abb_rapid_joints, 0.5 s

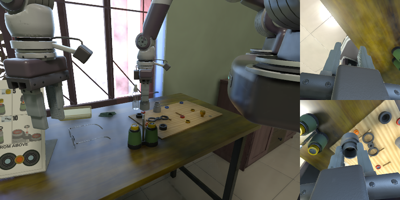R joints -10 52 4 101 -1 23 -23, 473 -121 155, 0 -1 -100, 56 -83 1, 28. L joints 14 32 23 90 0 35 0, 466 293 226, 0 0 -100, 25 -97 0, 36. Torso joints 783. Base. Camera 133 481 382, 44 -84 -33, -88 -47 3
T_ROB_R: MoveAbsJ [-9.6,51.9,4.1,100.7,-1.5,23.1,-23.1], vmax, fine, tool0;
T_ROB_R: g_MoveTo 28.5;
T_ROB_L: MoveAbsJ [14.5,31.9,23.3,90.0,0.3,34.9,0.0], vmax, fine, tool0;
T_ROB_L: g_MoveTo 36.1;
Set_torso [782.5];
Set_base [0.0,0.0,0.0];

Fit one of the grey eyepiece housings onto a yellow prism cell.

T_ROB_R: MoveAbsJ [-24.4,47.5,2.9,100.7,-0.4,29.0,-9.4], vmax, fine, tool0;
T_ROB_R: g_MoveTo 18.6;
T_ROB_L: MoveAbsJ [14.5,31.9,23.2,90.0,0.4,34.9,0.0], vmax, fine, tool0;
Set_base [0.0,-0.1,0.0];
